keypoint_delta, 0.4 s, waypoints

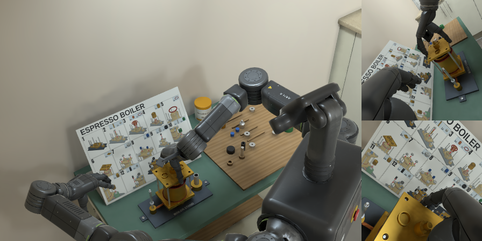R -92 1120 1005, 0 100 -2, -57 1 82, 87, tips 16 -3 125, 24 99 126, 6 98 125, -10 43 56, -22 42 51. L -319 1073 857, 19 96 21, -61 28 -74, 96, tips 15 12 123, 21 -106 124, 4 -106 125, -13 -107 122, -28 -104 102. Base. Camera 1281, -4 66 75, 100 6 0

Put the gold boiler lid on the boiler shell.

R501510501489500510507500486t500532500i499487503m500481499r500500500l501499500 L501499500499501501498501502 B500500500
